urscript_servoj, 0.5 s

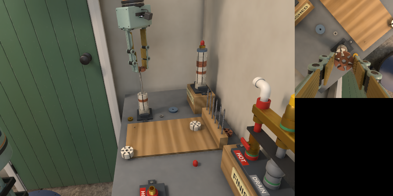R joints -20 39 109 -2 32 71, 720 240 277, 1 -2 -100, -76 -65 0, 46. Torso joints 220. Base. Camera 737 -580 534, 0 89 -46, 100 -5 -9
servoj([-0.3434, 0.6723, 1.9059, -0.0373, 0.5604, 1.2356])
rq_move(188)
set_torso([0.220])
set_base([0.000, 0.000, 0.0000])

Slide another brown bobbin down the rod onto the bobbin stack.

servoj([-0.3559, 0.6758, 1.9068, -0.0025, 0.5523, 1.2150])
rq_move(193)
